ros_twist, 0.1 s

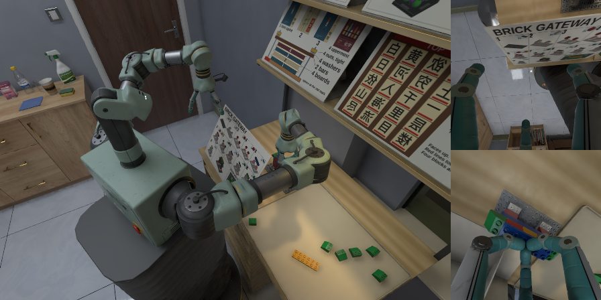R 586 -169 111, 1 1 -100, -40 -92 -1, 4, tips 0 -10 132, 9 5 131, -8 4 131. L 482 182 337, 0 0 -100, 0 -100 0, 142, tips 0 82 147, 71 -41 147, -71 -41 147. Base. Camera -127 -508 944, 51 51 -70, 65 -76 -8

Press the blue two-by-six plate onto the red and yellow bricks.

right_twist: {linear: {x: -0.032, y: -0.041, z: 0.035}, angular: {x: -0.02, y: 0.05, z: 0.00}}
right_gripper: {position: 0.024}
right_thumb: {thumb_x: 0.000, thumb_y: -0.009, thumb_z: 0.001}
right_index: {index_x: 0.016, index_y: 0.007, index_z: 0.001}
right_middle: {middle_x: 0.000, middle_y: 0.000, middle_z: 0.000}
left_twist: {linear: {x: 0.000, y: 0.000, z: 0.000}, angular: {x: 0.00, y: 0.00, z: 0.00}}
left_gripper: {position: 0.142}
left_thumb: {thumb_x: 0.000, thumb_y: 0.000, thumb_z: 0.000}
left_index: {index_x: 0.000, index_y: 0.000, index_z: 0.000}
left_middle: {middle_x: 0.000, middle_y: 0.000, middle_z: 0.000}
cmd_vel: {linear: {x: 0.000, y: 0.000}, angular: {z: 0.00}}
